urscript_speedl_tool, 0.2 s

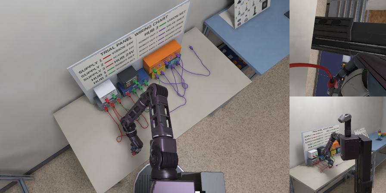R -72 1209 149, -32 65 -69, 91 0 -42, 3, tips 13 27 104, 14 49 105, 6 37 53, -9 36 47, -18 35 42. Base. Camera 1322, -1 92 38, 100 1 0

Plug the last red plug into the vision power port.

speedl(in_tool([0.016, 0.033, -0.139, 0.51, 0.00, 0.44]), a=5)
rq_move(255)
set_thumb([0.000, 0.000, 0.000])
set_index([0.000, 0.000, 0.000])
set_middle([0.000, 0.000, 0.000])
set_ring([0.000, 0.000, 0.000])
set_little([0.000, 0.000, 0.000])
set_base([0.000, 0.000, 0.00])
